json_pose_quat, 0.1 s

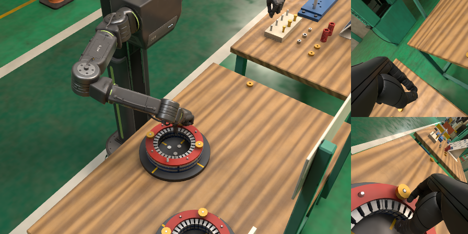R 448 -297 82, 0 0 -100, -4 100 0, 24, tips 12 12 104, 12 60 104, 5 36 63, -8 34 55, -18 33 50. L 454 360 237, 0 0 -100, -95 30 0, 0, tips 12 -33 103, 16 -42 105, 5 -37 57, -8 -34 51, -18 -34 46. Base. Camera 1040 -1088 1172, -42 54 -72, 79 61 -1
{"right": {"position": [0.448, -0.297, 0.082], "rotation": [0.002, 0.021, -1.000, -0.001], "gripper": 0.024, "thumb": [0.012, 0.012, 0.104], "index": [0.012, 0.060, 0.104], "middle": [0.005, 0.036, 0.063], "ring": [-0.008, 0.034, 0.055], "little": [-0.018, 0.033, 0.050]}, "left": {"position": [0.454, 0.360, 0.237], "rotation": [0.000, -0.592, 0.806, -0.002], "gripper": 0.000, "thumb": [0.012, -0.033, 0.103], "index": [0.016, -0.042, 0.105], "middle": [0.005, -0.037, 0.057], "ring": [-0.008, -0.034, 0.051], "little": [-0.018, -0.034, 0.046]}, "base": [0.000, 0.000, 0.000]}

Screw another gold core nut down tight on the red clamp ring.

{"right": {"position": [0.441, -0.312, 0.081], "rotation": [0.000, 0.021, -1.000, -0.001], "gripper": 0.019, "index": [0.014, 0.052, 0.103], "middle": [0.005, 0.036, 0.062], "ring": [-0.008, 0.034, 0.056]}, "left": {"position": [0.453, 0.357, 0.239], "rotation": [0.001, -0.592, 0.806, -0.002], "thumb": [0.012, -0.037, 0.102], "index": [0.016, -0.043, 0.105], "middle": [0.005, -0.037, 0.058], "little": [-0.017, -0.034, 0.046]}, "base": [0.000, 0.000, -0.001]}
